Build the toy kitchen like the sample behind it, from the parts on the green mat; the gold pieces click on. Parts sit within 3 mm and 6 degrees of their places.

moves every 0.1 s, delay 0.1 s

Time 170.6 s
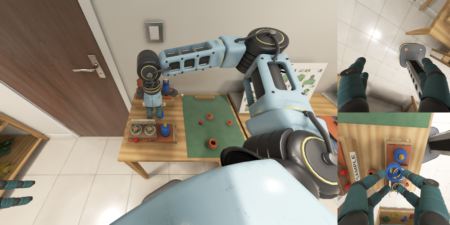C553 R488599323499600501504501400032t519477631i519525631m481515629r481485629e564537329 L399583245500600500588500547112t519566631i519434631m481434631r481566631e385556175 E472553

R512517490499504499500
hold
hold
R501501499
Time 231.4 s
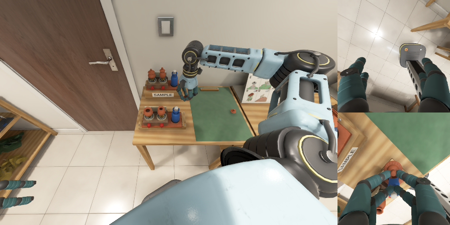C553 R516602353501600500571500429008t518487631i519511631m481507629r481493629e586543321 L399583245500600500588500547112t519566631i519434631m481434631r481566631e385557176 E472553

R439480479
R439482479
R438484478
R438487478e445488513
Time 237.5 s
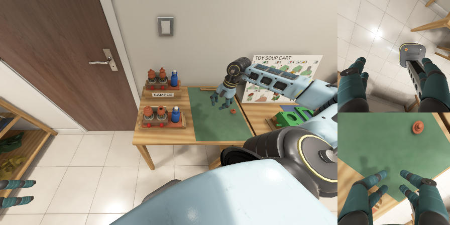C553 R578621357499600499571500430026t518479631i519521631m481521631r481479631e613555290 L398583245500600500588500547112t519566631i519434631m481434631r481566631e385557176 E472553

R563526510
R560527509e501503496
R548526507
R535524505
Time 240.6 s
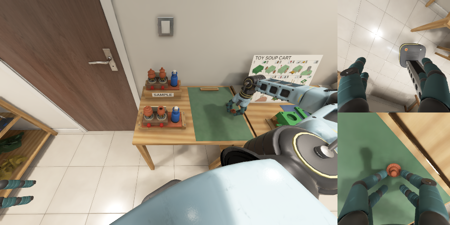C553 R602641361500600500571500430023t518481631i519520631m481520631r481480631e612555292 L398583245500600500588500547112t519566631i519434631m481434631r481566631e385556176 E472553

Rt500505500m500495500r500505500
Rt500503500i500494500m500495500r500505500
Ri500494500m500495500
Ri500498499m500498499r500502499
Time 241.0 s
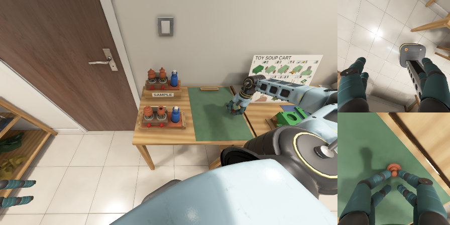C553 R602641361500600500571500430010t518488631i519513632m481513631r481489631e612555292 L398583245500600500588500547112t519566631i519434631m481434631r481566631e385556176 E472553

Rt500505498i500494497m500494498r500506498
R500500499t500506497i500493496m500494497r500507497
R498492498t500507498i500491497m500493498
R496478498t500505498r500504498
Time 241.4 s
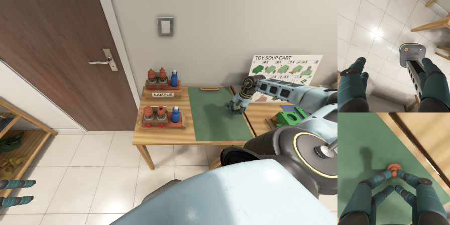C553 R602640361500600500571500430008t518489631i519513631m481508629r481494629e612555291 L398583245500600500588500547112t519566631i519434631m481434631r481566631e385556176 E472553

R486465496m500497499
R471458493
R457458490e503502491
R447461489e501502497
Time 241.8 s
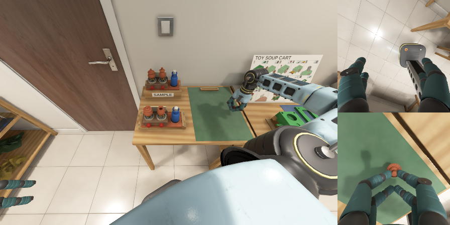C553 R592626359500600500571500430008t518489631i519513631m481507629r481494629e613555288 L398583245500600500588500547112t519566631i519434631m481434631r481566631e385556176 E472553

R442466488
R439470487
R437472487
R437474486
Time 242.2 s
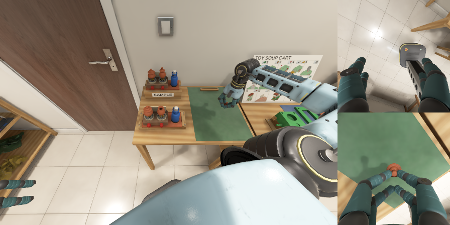C553 R572616355501600500571500430008t518489631i519513631m481507629r481494629e613555290 L398583245500600500588500547112t519566631i519434631m481434631r481566631e385556176 E472553

R436476486
R436477486
R435478486
R435478486
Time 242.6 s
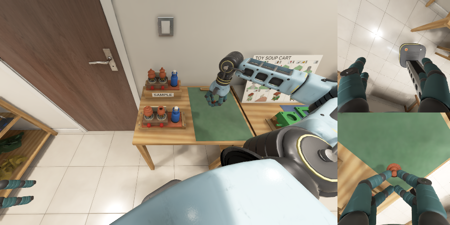C553 R551609351501600500571499430008t518489631i519513631m481507629r481494629e608552299 L398583245500600500588500547112t519566631i519434631m481434631r481566631e385556176 E472553

R435479485
R435480485e469485537
R434481485e465482538
R434482486e459480538
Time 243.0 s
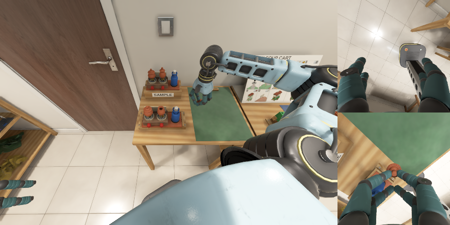C553 R529602346501600500571499430008t518489631i519513631m481507629r481494629e599548311 L399584245500600500588500547112t519566631i519434631m481434631r481566631e385557176 E472553

R434483486e455480536
R434485486
R434486486
R434488486
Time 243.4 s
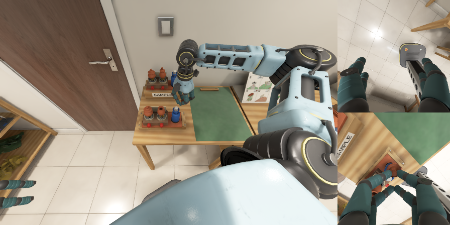C553 R510598343501600500571499430008t518489631i519513631m481507629r481494629e583541323 L399584245500600500588500547112t519566631i519434631m481434631r481566631e385557176 E472553

R436493486
R440500487
R453507489
R471514493e472501507
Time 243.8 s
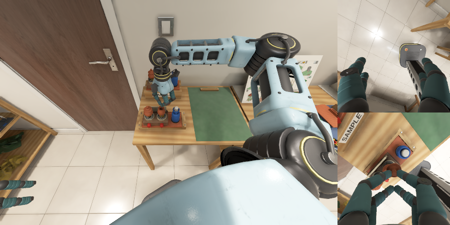C553 R488597338501600500571499430008t518489631i519513631m481507629r481494629e565539329 L399584245500600500588500547112t519566631i519434631m481434631r481566631e385557176 E472553

R487515496e487502503
R496511498
hold
hold
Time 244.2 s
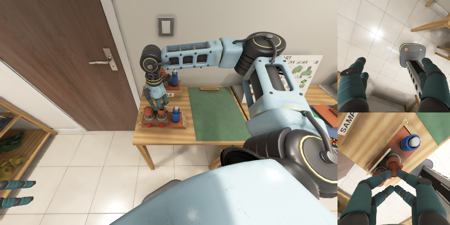C553 R486601337500600500571500430008t518489631i519513631m481507629r481494629e562539330 L399583245500600500588500547112t519566631i519434631m481434631r481566631e385557176 E472553

R501500500
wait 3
R502500500
R503500500
hold
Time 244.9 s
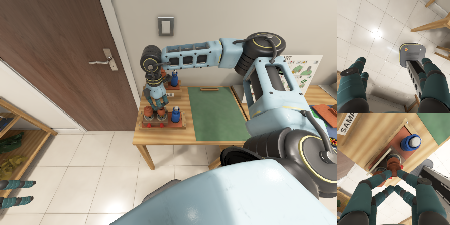C553 R486601338500600500571500430008t518489631i519513631m481507629r481494629e562539330 L399583245500600500588500547112t519566631i519434631m481434631r481566631e385557176 E472553

hold
hold
R501499499
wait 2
R500501500500500499500
R500503501500500498500
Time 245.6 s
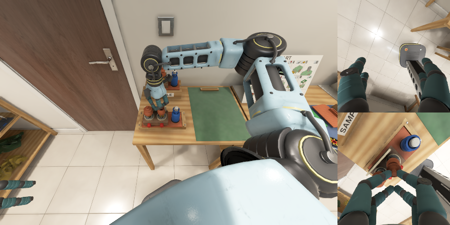C553 R486601338501600500571500430008t518489631i519513631m481507629r481494629e562539330 L399583245500600500588500547112t519566631i519434631m481434631r481566631e385557176 E472553

R500504501
hold
R501504500
R501505500
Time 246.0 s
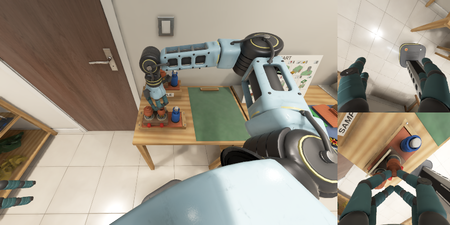C553 R486602338502600500571498430008t518489631i519513631m481507629r481494629e561539330 L399583245500600500588500547112t519566631i519434631m481434631r481566631e385557176 E472553

R501507499
R501506499
R501505499
hold
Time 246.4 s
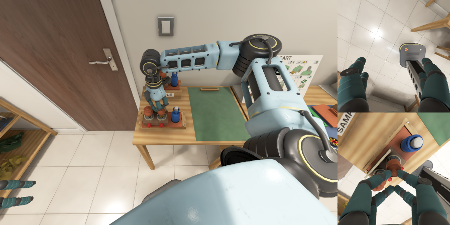C553 R486605338502600500571498430008t518489631i519513631m481507629r481494629e561540331 L399583245500600500588500547112t519566631i519434631m481434631r481566631e385557176 E472553

hold
hold
R501499500t500504499i500494498m500499500
R501498500t500501500i500498500r500501500
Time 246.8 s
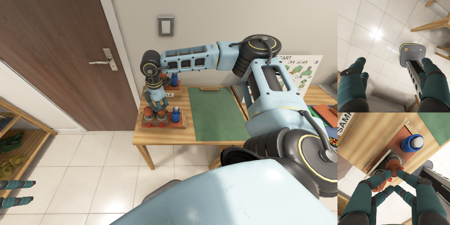C553 R486605338502600500571498430008t518489631i519513631m481507629r481494629e561540331 L399583245500600500588500547112t519566631i519434631m481434631r481566631e385557176 E472553

Rt500499500i500501500m500501500r500499500
R501497499t500497500i500503500m500503500r500497500
R501490498t500495500i500505500m500505500r500495500
R501480495t500493500i500506499m500508501r500491501
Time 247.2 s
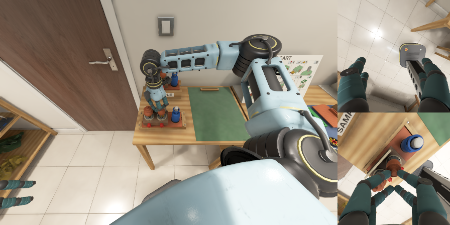C553 R486604338502600500571498430014t518486631i519516631m481510629r481492629e561540331 L399583245500600500588500547112t519566631i519434631m481434631r481566631e385557176 E472553

R501468490i500503500m500508502r500491502
R501460485m500506501r500493502
R501455480m500504501r500495501
R501454479
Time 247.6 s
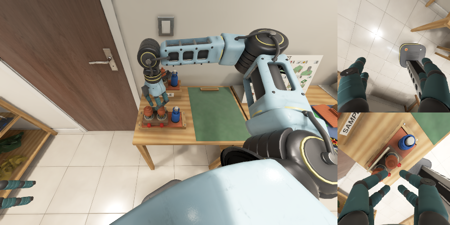C553 R486590333502600500571499430022t518481631i519519631m481518631r481482631e562536330 L399583245500600500588500547112t519566631i519434631m481434631r481566631e385557176 E472553

R501458480e498480495
R501465484
R501478489m500501500
R501489495
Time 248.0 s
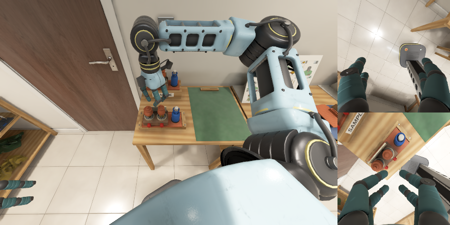C553 R486580329502600500571499430022t518481631i519519631m481518631r481481631e562530328 L399584245500600500588500547112t519566631i519434631m481434631r481566631e385557176 E472553

hold
hold
hold
hold
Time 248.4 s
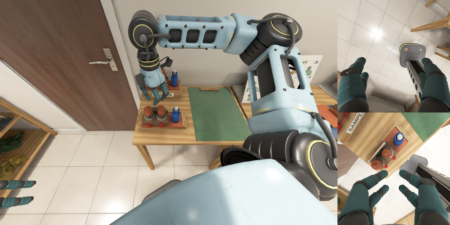C553 R486579328502600500571498430022t518481631i519519631m481519631r481481631e561530328 L399584245500600500588500547112t519566631i519434631m481434631r481566631e385557176 E472553

hold
hold
hold
hold
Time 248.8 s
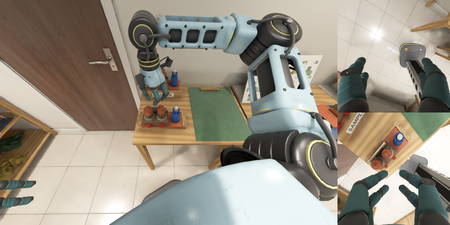C553 R486579328502600500571498430022t518481631i519519631m481519631r481481631e561530328 L399584245500600500588500547112t519566631i519434631m481434631r481566631e385557176 E472553

hold
hold
hold
hold
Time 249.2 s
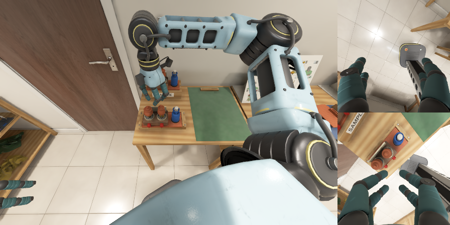C553 R486579328502600500571498430022t518481631i519519631m481519631r481481631e561530328 L399584245500600500588500547112t519566631i519434631m481434631r481566631e385557176 E472553

done
